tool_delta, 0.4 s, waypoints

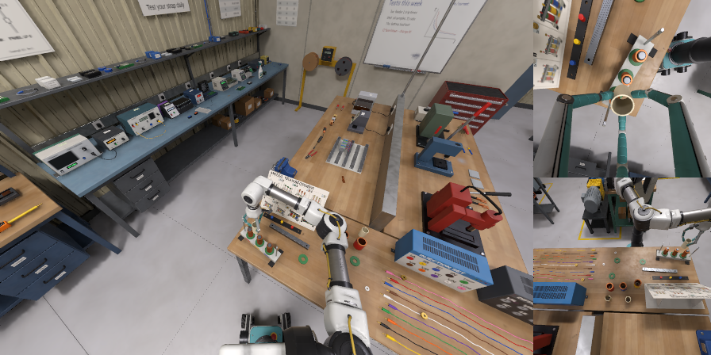R -65 918 484, 0 100 -1, -63 -1 -78, 36, tips 0 -24 198, 22 12 199, -20 12 198. Base. Camera 1136, 0 73 68, 100 0 0

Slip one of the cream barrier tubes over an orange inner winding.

R450500522501499500485t500512497i483490495m517492495 B500500500
